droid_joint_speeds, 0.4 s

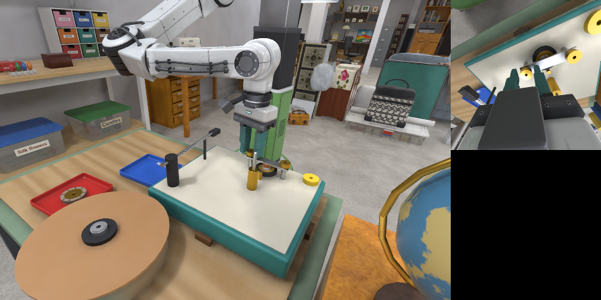R joints 3 63 -96 111 -117 95 113, 526 324 921, 0 0 -100, 7 100 0, 34. Torso joints 508. Base. Camera 981 618 1208, -67 -57 -47, -66 75 4

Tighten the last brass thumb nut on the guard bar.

[-0.09, 0.32, -0.23, -0.02, 0.21, -0.33, -1.88, 0.64, 0.000, 0.000, 0.000, 0.000]
